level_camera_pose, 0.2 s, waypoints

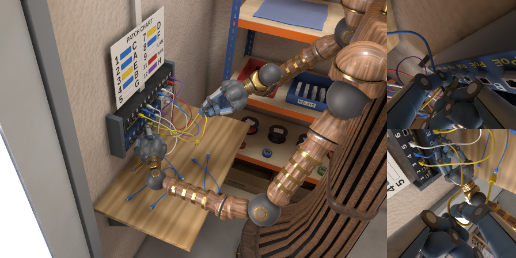R 87 853 1067, -82 56 -13, 28 18 -94, 0, tips 0 21 146, 9 1 179, 0 -24 104, -11 1 179. L -148 1041 1156, -22 0 98, -98 -1 -22, 0, tips 0 -21 147, 13 2 181, 0 25 104, -13 1 181. Base. Camera 1254, 3 66 75, 100 -5 0
R522713517418556487528518406000t500500500i500500500m500500500r500500500 L463760539478500598402499478000t500500500i500500500m500500500r500500500 B500500500

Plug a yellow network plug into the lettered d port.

Rt500505494i497499498m500498507r501500500 L463761539476496597403499476000t500495493i492500495m500501506r510501495
